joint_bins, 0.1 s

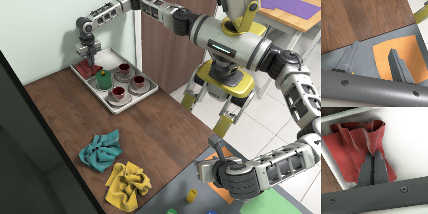R joints 80 97 -91 91 91 -77 92, 322 -575 33, 5 -1 -100, -99 15 -5, 3. L joints 89 39 -84 67 125 -102 -97, 473 184 146, -40 -47 -79, -76 65 0, 52. Torso joints 316. Base. Camera 813 236 750, -53 -38 -76, -63 78 5

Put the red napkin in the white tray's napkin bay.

127 126 127 126 129 127 128 0 128 128 128 128 128 128 128 120 128 128 128 128
